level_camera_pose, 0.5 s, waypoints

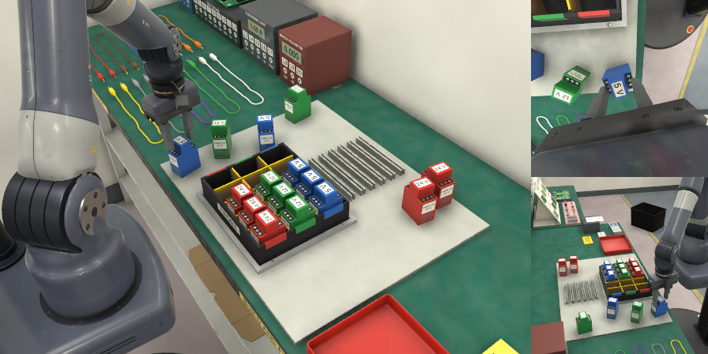R -233 659 907, 0 100 0, -71 0 -71, 43. Base. Camera 756, -5 65 76, 100 7 0
R442665477500600500429500429043 B500500500

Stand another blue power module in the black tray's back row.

R442667477500600500429500429003
